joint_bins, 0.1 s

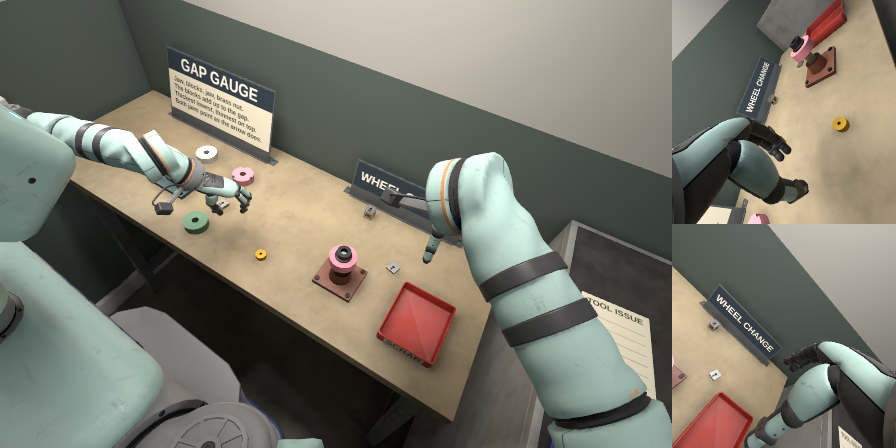R joints 80 90 -47 121 -129 94 -154, 485 -280 1094, 0 0 -100, 100 0 0, 81, tips 13 -10 103, 18 89 104, 3 90 105. L joints 53 66 -49 136 70 -78 58, 426 139 914, 12 6 -99, -73 68 -5, 35, tips 13 -16 105, 18 -63 105, 3 -64 106. Torso joints 221. Base. Camera 111 -298 1507, 55 30 -78, 56 -83 8

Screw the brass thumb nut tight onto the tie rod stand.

128 128 128 128 128 128 128 255 128 128 128 128 128 128 128 128 128 135 110 119 123 128 107 156 120 128 128 128 128 128 128 128 128 128 128 128 128 128
